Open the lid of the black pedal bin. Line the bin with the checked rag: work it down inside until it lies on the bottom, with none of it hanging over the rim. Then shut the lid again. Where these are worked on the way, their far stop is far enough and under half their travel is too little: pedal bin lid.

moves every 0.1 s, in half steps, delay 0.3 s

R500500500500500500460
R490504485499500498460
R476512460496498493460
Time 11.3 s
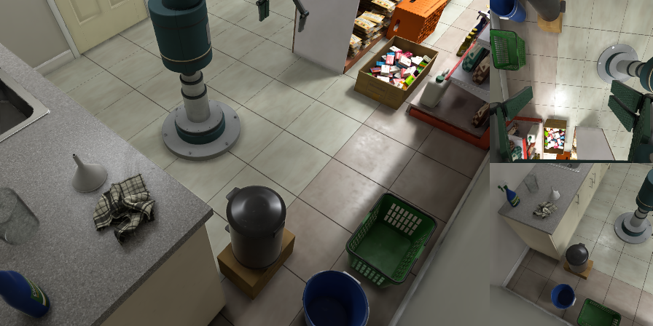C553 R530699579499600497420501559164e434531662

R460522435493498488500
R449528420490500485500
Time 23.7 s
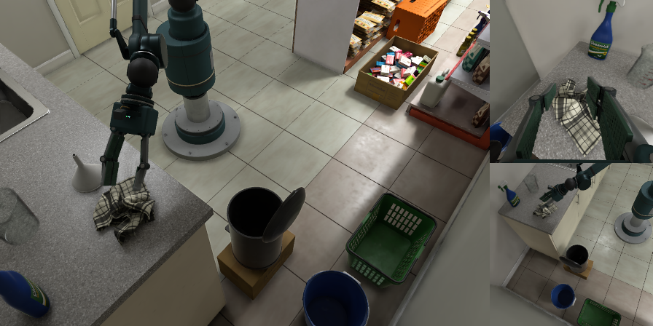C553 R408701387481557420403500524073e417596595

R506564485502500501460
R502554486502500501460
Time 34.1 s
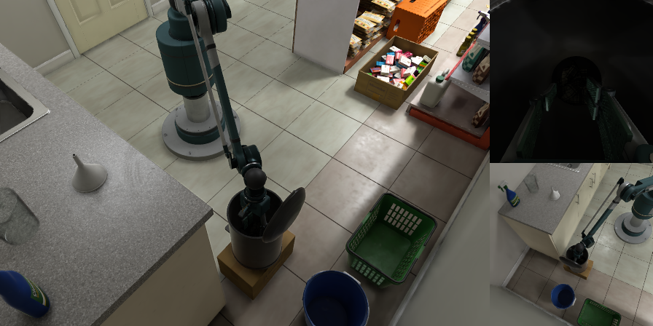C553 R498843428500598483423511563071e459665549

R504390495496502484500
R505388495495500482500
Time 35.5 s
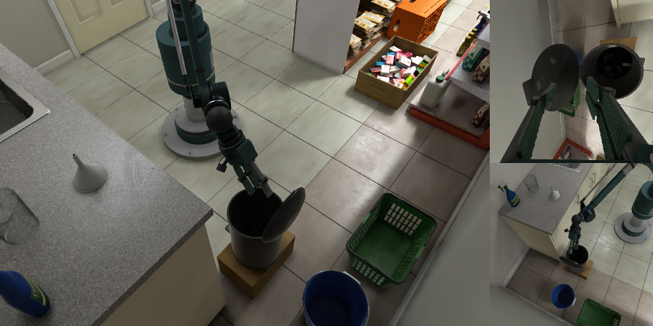C553 R504760422543585470440552561070e439616575

R552488460492500477500
R534502474
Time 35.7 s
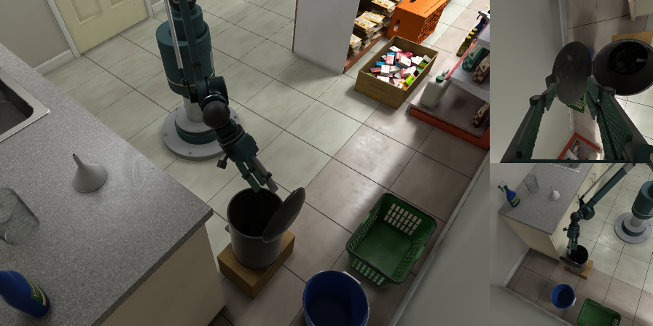C553 R510749416553578467448561559071e438614577

hold
hold
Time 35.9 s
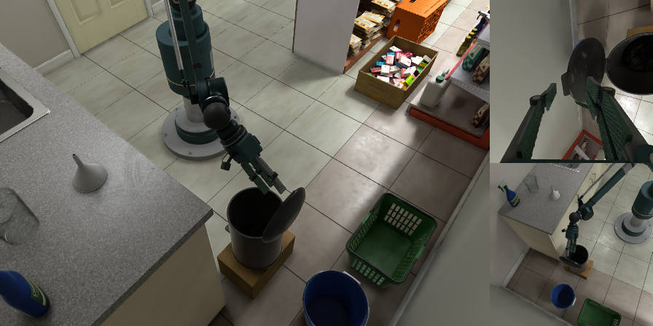C553 R516747412559573465452566558070e439617574

hold
R516526488
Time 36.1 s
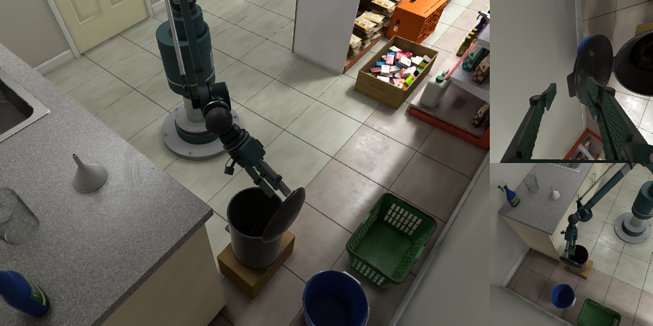C553 R518747411560571464454568557070e439618573

R529550477500502500500
R530562475
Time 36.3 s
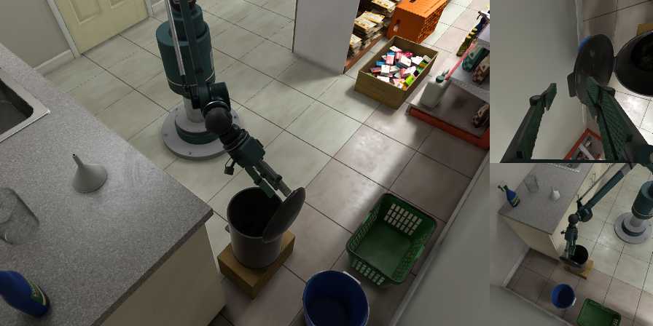C553 R518747411561571464454568557071e439618573

R516552488
R489530509496498499500
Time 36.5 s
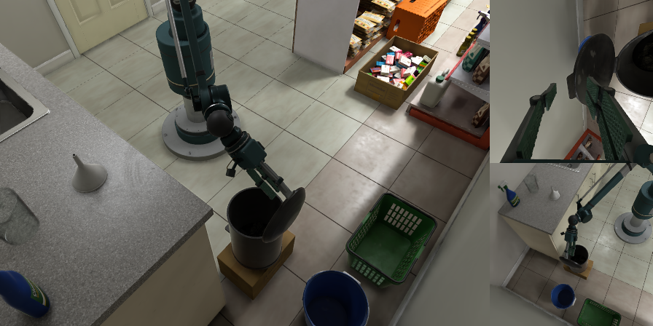C553 R521753408560571464454568557070e441622570

R459500535492494500500
R444490547492494500500
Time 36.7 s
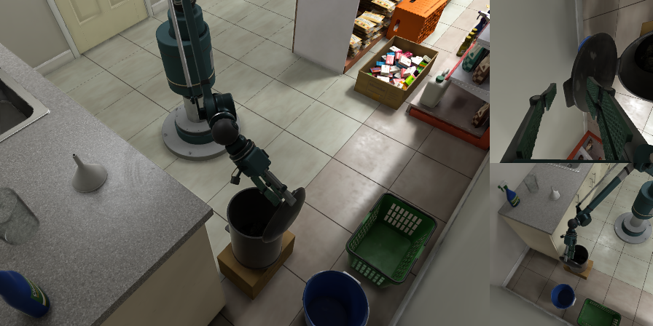C553 R523759406560571464455568557070e443626567

R446498545496496499500
R446502545496496499500
